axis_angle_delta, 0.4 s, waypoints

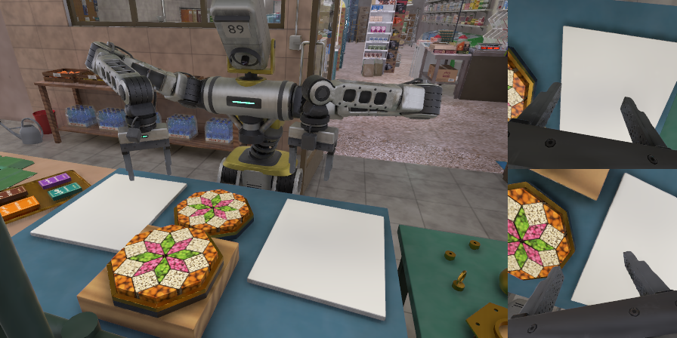R 443 -132 156, -1 0 -100, 62 -78 0, 80. L 306 253 156, 0 -1 -100, 11 99 -1, 80. Base. Camera 1028 348 518, -85 -29 -44, -32 95 0

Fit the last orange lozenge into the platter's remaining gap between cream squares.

done
